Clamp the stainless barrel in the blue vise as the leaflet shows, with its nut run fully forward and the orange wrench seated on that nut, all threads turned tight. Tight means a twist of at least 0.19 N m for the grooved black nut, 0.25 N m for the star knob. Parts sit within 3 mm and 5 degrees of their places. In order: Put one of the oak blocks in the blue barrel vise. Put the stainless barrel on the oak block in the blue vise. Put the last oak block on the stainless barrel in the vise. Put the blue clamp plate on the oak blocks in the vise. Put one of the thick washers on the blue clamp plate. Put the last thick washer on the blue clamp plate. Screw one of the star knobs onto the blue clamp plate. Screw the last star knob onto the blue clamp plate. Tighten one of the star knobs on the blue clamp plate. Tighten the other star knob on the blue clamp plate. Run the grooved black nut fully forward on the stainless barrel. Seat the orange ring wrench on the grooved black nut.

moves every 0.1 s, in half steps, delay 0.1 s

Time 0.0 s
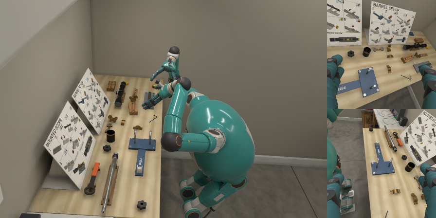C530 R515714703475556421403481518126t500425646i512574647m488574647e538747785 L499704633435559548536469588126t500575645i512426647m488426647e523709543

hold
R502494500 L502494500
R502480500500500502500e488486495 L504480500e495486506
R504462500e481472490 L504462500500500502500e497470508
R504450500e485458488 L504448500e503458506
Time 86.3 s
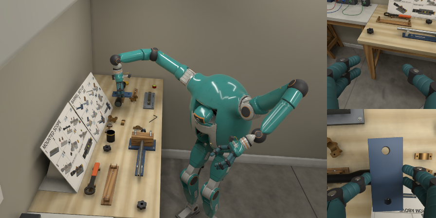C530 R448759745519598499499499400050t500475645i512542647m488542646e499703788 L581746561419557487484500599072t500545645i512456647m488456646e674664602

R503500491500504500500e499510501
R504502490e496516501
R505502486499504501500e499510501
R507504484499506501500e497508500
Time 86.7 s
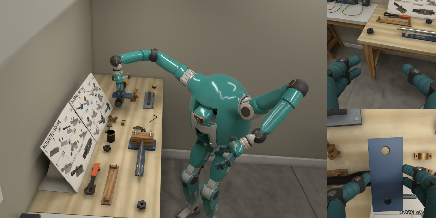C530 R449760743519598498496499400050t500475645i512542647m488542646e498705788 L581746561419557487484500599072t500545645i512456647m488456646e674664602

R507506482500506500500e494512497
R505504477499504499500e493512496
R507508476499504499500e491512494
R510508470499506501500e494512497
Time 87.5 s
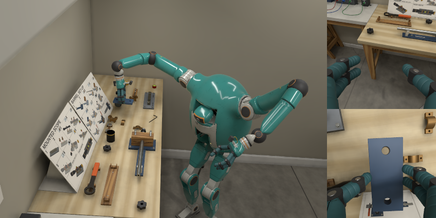C530 R452766732519598497488499401050t500475645i512542647m488542646e495710785 L581746561419557487484500599072t500545645i512456647m488456646e674664602

R512506459e486510486
R511502457497502500500e484510485
R512504459e483508480
R514500457e483516483
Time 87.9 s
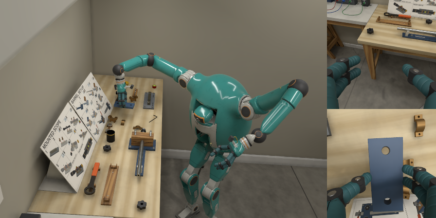C530 R455768723519598496486499401050t500475645i512542647m488542646e492712782 L581746561419557487484500599072t500545645i512456647m488456646e674664602

R514500457500502500500e480522480
R515496453
R519500449
R521494442497498500500e478524471
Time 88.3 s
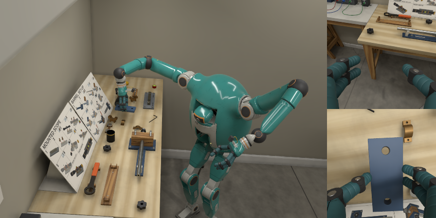C530 R458769713519598496485499401050t500475645i512542647m488542646e487717777 L581746561419557487484500599072t500545645i512456647m488456646e674664602

R523494439e476518462
R526490436499496501500e476514459
R529488436e475510456
R530486435499496499500e475506454
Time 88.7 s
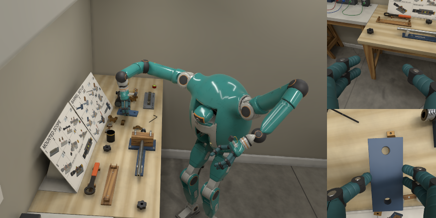C530 R463769700519598496488499401050t500475645i512542647m488542646e482721768 L581746561419557487484500599072t500545645i512456647m488456646e674664602

R533482435499496499500e477500452
R533478437499494501500e480492452
R536478440499494501500e481488454
R536476446497494500500e484484456
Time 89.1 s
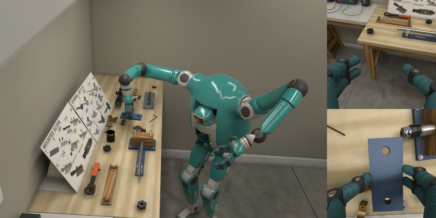C530 R470766686519598497491499400050t500475645i512542647m488542646e477720758 L581746561419557487484500599072t500545645i512456647m488456646e674664602

R536478449499496499500e485480455
R535474453497496500500e490474459
R533476460499494501500e491474463
R532474464t500522492e494470469
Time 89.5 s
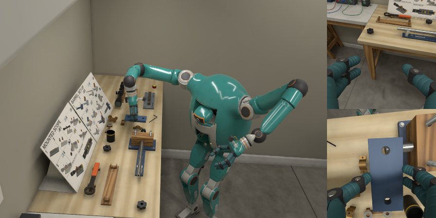C530 R477762676519598497494499400050t500475645i512542647m488542646e475717751 L581746561419557487484500599072t500545645i512456647m488456646e674664602

R531476469499496499500e495472470
R527474473e498468476
R524480479e498472476
R521480481500498500500e500472483
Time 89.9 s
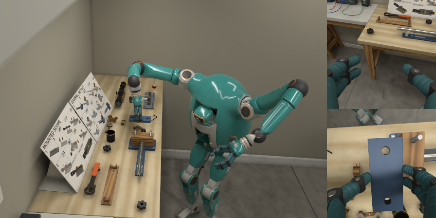C530 R484758669519598498498499400050t500475645i512542647m488542646e474711744 L581746561419557487484500599072t500545645i512456647m488456646e674664602

R520482486e500478483
R514482489e501478487
R511484491e501482490
R510484493e503482494
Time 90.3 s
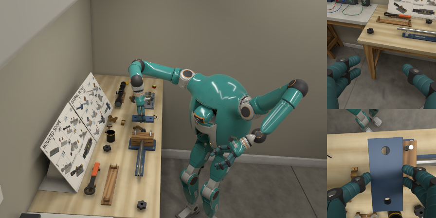C530 R488755665519598499498499400050t500475645i512542647m488542646e474705740 L581746561419557487484500599072t500545645i512456647m488456646e674664602

R508490494e501488496
R506492497e501490499
R503494500e500498497
Re501494501
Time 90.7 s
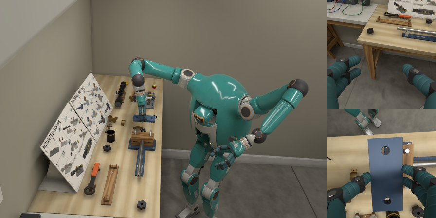C530 R489754664519598499498499400050t500475645i512542647m488542646e474704740 L581747561419557487484500599072t500545645i512456647m488456646e674664602

R500496500
hold
hold
R500508475499498501500
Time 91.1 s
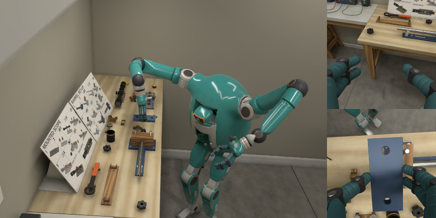C530 R489753664519598498498499400050t500475645i512542647m488542646e474703740 L581746561419557487484500599072t500545645i512456647m488456646e674664602

R499520452
R499528441
R498526445500500503500
R498522462
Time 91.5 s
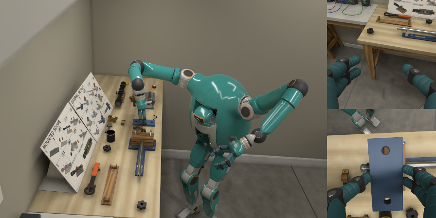C530 R489759654519598499499499400050t500475645i512542647m488542646e473708728 L581747561419557487484500599072t500545645i512456647m488456646e674664602

R500516480
R501514493
R501516499
R500524500
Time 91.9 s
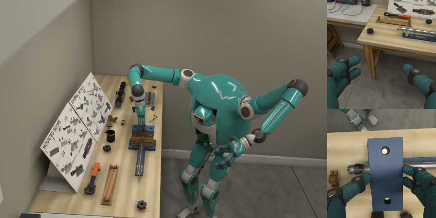C530 R489764650518598499499499400050t500475645i512542647m488542646e473710726 L581746561419557487484500599072t500545645i512456647m488456646e674664602

R499530501
R500530500
R500524500
R500512500
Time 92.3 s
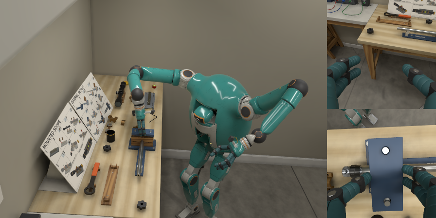C530 R489771650518598499499499400050t500475645i512542647m488542646e472713726 L581746561419557487484500599072t500545645i512456647m488456646e674664602

hold
hold
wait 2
R503500500t500512497i500490499m500490499
R503498500t500499500i500499500m500499500
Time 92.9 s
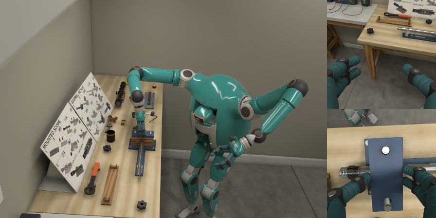C530 R489772650518598499499499400050t500475645i512542647m488542646e472714726 L581746561419557487484500599072t500545645i512456647m488456646e674664602

R501496501500498500500t500498500i500502500m500502500
R500494500t500498500i500503500m500503500
R500480494t500497500i500504500m500504500
R496464493500502500500t500488500i500507500m500507500
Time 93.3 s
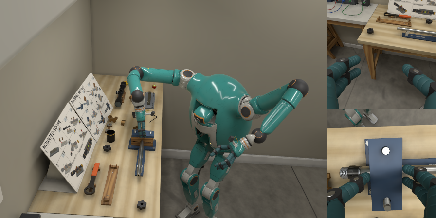C530 R489771650518598499500499400055t500472646i512544647m488544646e472713725 L581746561419557487484500599072t500545645i512456647m488456646e674664602

R475450503500506503500t500481499i500508500m500507500e503470506
R449446520501508507500t500485500i500504500m500503500
R424460538501510507500i500499500m500499500
R407482546501512507500i500495500m500496500
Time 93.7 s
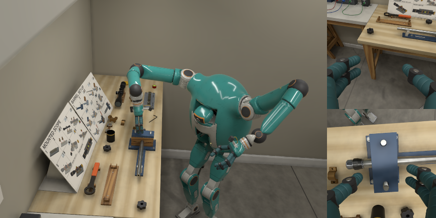C530 R481760652514599498496499400078t500455646i512551647m488550646e473707729 L581746561419557487484500599072t500545645i512456647m488456646e674664602

R399496549503512508500i500494500m500495500
R400506548503512508500i500496500
R400518548502512510500
R402528546500510508500e502502524
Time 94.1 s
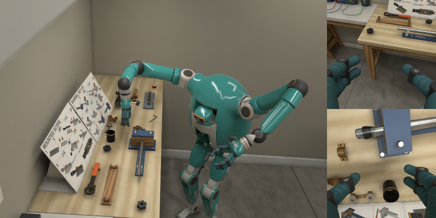C530 R460760663509600499486500401074t500454646i512546647m488546646e473708737 L581746561419557487484500599072t500545645i512456647m488456646e674664602

R407540546501510507500
R413550541502512510500
R421566538502512510500
R435572532500510508500
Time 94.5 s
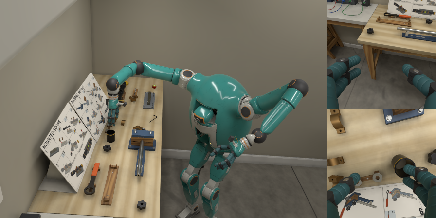C530 R440770673503600499478500402074t500454646i512546647m488545646e473711739 L581746561419557487484500599072t500545645i512456647m488456646e674664602

R461550520500506506500
hold
hold
hold
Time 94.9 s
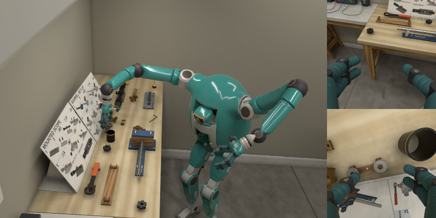C530 R433778676500600499475499403074t500454646i512545647m488545646e473714739 L581746561419557487484500599072t500545645i512456647m488456646e674664602

R500506500t500502500i500496500m500496500
R500512500t500510500i500488500m500488500
R501516501i500488500m500488500
R501514501501502501500t500511500i500488500m500488500
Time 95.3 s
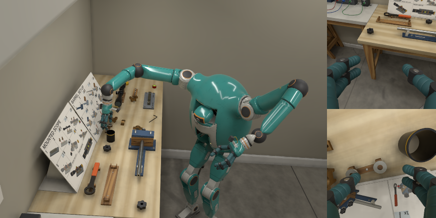C530 R433780676500600499475499403063t500459646i512539647m488539646e473715739 L581746561419557487484500599072t500545645i512456647m488456646e674664602

R501514501t500504500i500499500m500499500
R500514500t500507498i500495499m500495499
R500514500t500504500i500496500m500497500
R501514501t500506499i500495500m500496500
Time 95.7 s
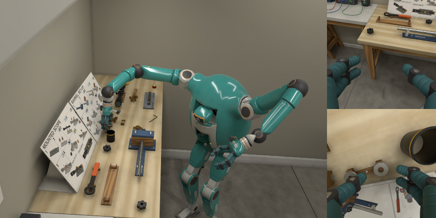C530 R433783676499600500474500403047t500467645i512532646m488532646e473716739 L581746561419557487484500599072t500545645i512456647m488456646e674664602

R501512501t500514497i500489498m500490498
R501512501t500502500i500498500m500499500
R500512500500502500500t500508499i500493499m500493499
R500514500t500494502i500503501m500503501
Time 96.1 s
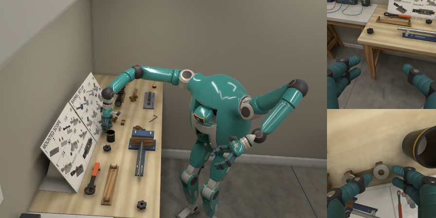C530 R433786677499600500474500404032t500476644i512525646m488526646e473717739 L581746561419557487484500599072t500545645i512456647m488456646e674664602

R500522500m500502501
R500528500
R500520500
hold
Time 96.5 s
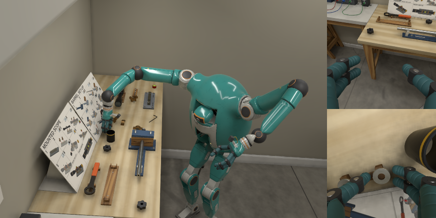C530 R433791677499600500473500404038t500472646i512527646m488527646e473719739 L581746561419557487484500599072t500545645i512456647m488456646e674664602

Ri500501500
hold
Rt500504500i500496500m500496500
Rt500505500i500495500m500495500
Rt500505500m500495500
Rt500505500i500495500m500495500
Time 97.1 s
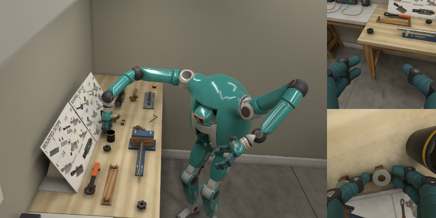C530 R433791677499600501473500404033t500474646i512524646m488524647e473719739 L581746561419557487484500599072t500545645i512456647m488456646e674664602

Rt500501500i500499500m500499500
Rt500505498i500497499m500497499
Rt500509497i500495498m500494498
Rt500512497i500492498m500492498
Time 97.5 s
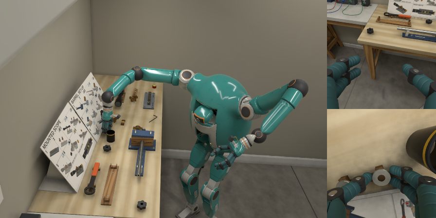C530 R433791677499600500473500404026t500477645i512521646m488521646e473719739 L581746561419557487484500599072t500545645i512456647m488456646e674664602

R500498500m500492498
R500488500t500508498m500491498e500488500
R500474500i500495499m500490498
R500460500t500504499i500498500m500493499
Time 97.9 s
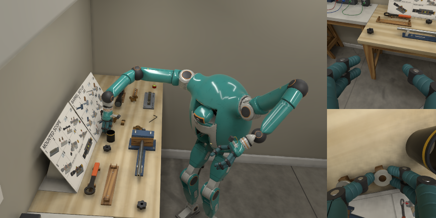C530 R433789677499600500473500404022t500480645i512518646m488521646e473717739 L581746561419557487484500599072t500545645i512456647m488456646e674664602

R500458500m500494499
R500472500t500503499m500496498
R500492500t500502499i500499499
Rm500497499
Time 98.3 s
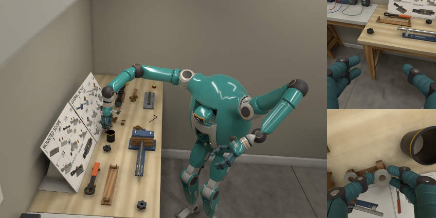C530 R433783677499600500473500404023t500479645i512518646m488521647e473715740 L581746561419557487484500599072t500545645i512456647m488456646e674664602

Ri500501500m500496499
R501494499501498499500t500504499i500499500m500495499
R517464488501494499500t500505499i500498500
R534436474500490500500
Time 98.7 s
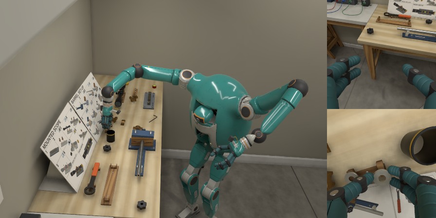C530 R434781676500600501474501403023t500479645i512518646m488521646e473714739 L581746561419557487484500599072t500545645i512456647m488456646e674664602

R550432463500488500500m500494499
R563446453500488500500t500504499
R572462447500488500500m500495499e500480477
R573472445500488500500t500503499i500499500m500496499
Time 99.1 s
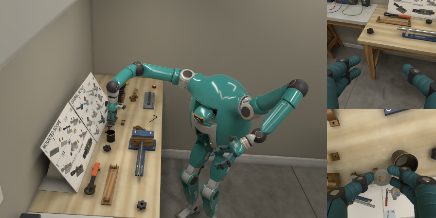C530 R444769669500600500482500402023t500479645i512518646m488521647e473710738 L581746561419557487484500599072t500545645i512456647m488456646e674664602

R577478444500488497500t500502499m500497499
R579484443500488497500
R576490443500486500500m500496499
R569494447500484500500
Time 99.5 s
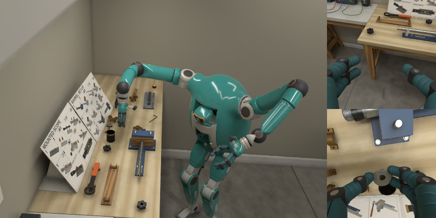C530 R462764655500600500492500400023t500478645i512518646m488521647e473708728 L581746561419557487484500599072t500545645i512456647m488456646e674664602

R543496467500488497500
R518498487
hold
hold
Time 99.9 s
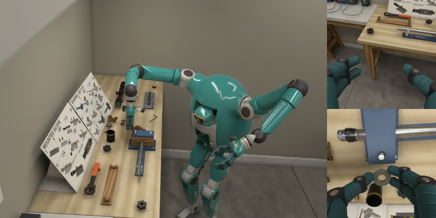C530 R470763649501600501499501400023t500478645i512518646m488520647e473709723 L581746561419557487484500599072t500545645i512456647m488456646e674664602

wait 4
R499500501
hold
hold
hold
R524504498
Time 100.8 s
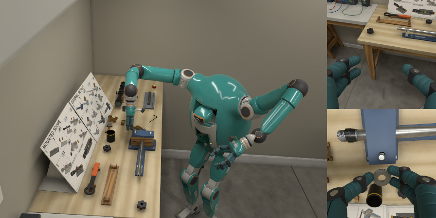C530 R470763649501600500499500400023t500478645i512518646m488520647e473709724 L581746561419557487484500599072t500545645i512456647m488456646e674664602

R545506499e501492499
R542508500e501494499
R524510498
R510516498
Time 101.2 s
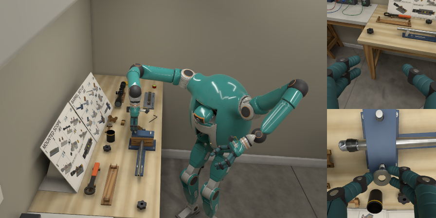C530 R477765649501600500499500400023t500478645i512518646m488520647e473708723 L581746561419557487484500599072t500545645i512456647m488456646e674664602

R501516501
R500514500
R500514500
hold
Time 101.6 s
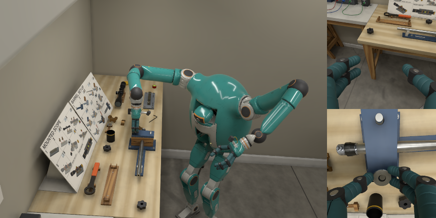C530 R478768649501600500499500400023t500478645i512518646m488520647e473710723 L581746561419557487484500599072t500545645i512456647m488456646e674664602

hold
hold
Rt500501500m500498500
R500498500t500501500i500499500m500499500
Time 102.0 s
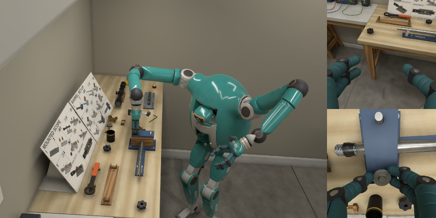C530 R478769649501600500499500400024t500478645i512518646m488521647e473710723 L581746561419557487484500599072t500545645i512456647m488456646e674664602

Rt500498500i500502500m500502500
R500494500t500497500i500503500m500503500
R499478501t500496500i500505500m500504500
R494464506t500492500i500510500m500508500
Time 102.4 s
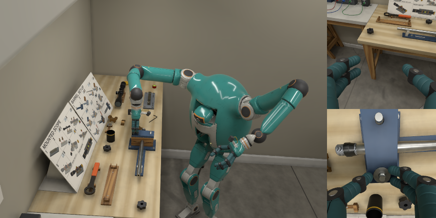C530 R478768649501600501499501400028t500476645i512520646m488523647e473710723 L581746561419557487484500599072t500545645i512456647m488456646e674664602

R471460530499496501500i500510500m500508499
R443466556499492501500t500495500
R427478572500492500500
R426490576500492500500t500499500m500501500
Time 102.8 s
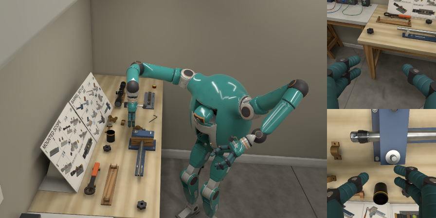C530 R467759659500600500503500400044t500469645i512530646m488531646e473706734 L581746561419557487484500599072t500545645i512456647m488456646e674664602

R426504576501492501500t500499500i500501500e509488565
R424516574501492501500
R424526572500492500500
R427536572500492500500
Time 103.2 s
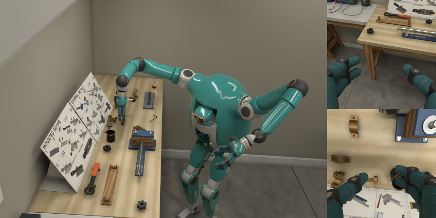C530 R451762675500600500509500400045t500468645i512531646m488531646e475705746 L581746561419557487484500599072t500545645i512456647m488456646e674664602

R431546567500492503500
R434552564500492503500
R438560563500492500500
R444560557500494500500
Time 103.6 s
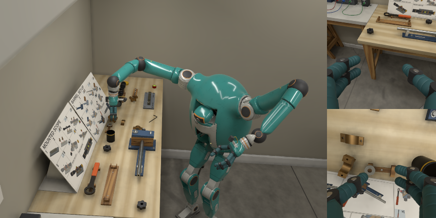C530 R437773690500600500515500401045t500468645i512531646m488531646e477709753 L581746561419557487484500599072t500545645i512456647m488456646e674664602

R465538533
R487514510
hold
hold
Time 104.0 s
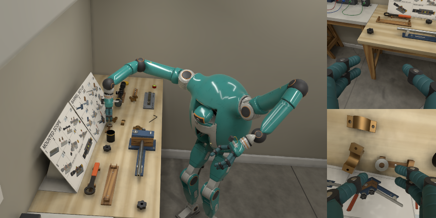C530 R432779695500600500516500401045t500468645i512531646m488531646e477710754 L581746561419557487484500599072t500545645i512456647m488456646e674664602

hold
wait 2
R501498499
hold
hold
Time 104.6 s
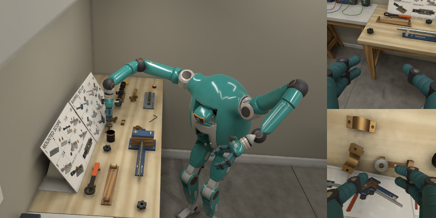C530 R433778694500600500516500401045t500468645i512531646m488531646e477710754 L581746561419557487484500599072t500545645i512456647m488456646e674664602

hold
R501534501500498500500t500502500i500499500m500499500
R506566503t500505499i500497500m500496500
R504566501t500501500i500499500m500499500e496516493
